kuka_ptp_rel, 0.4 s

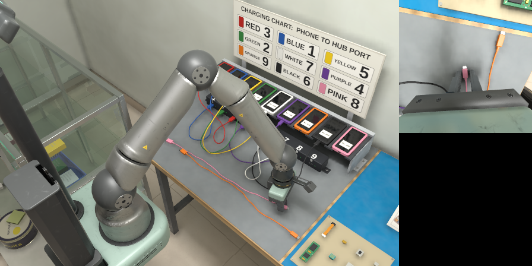R joints 8 43 -30 112 35 29 14, 449 -266 836, 2 -8 -100, -97 -26 0, 20. Torso joints 534. Base. Camera -172 -628 1879, 45 54 -71, 72 -69 -7

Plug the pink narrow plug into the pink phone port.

PTP_REL {A1 0.10, A2 0.19, A3 0.12, A4 -0.06, A5 0.13, A6 -0.13, A7 -0.11}
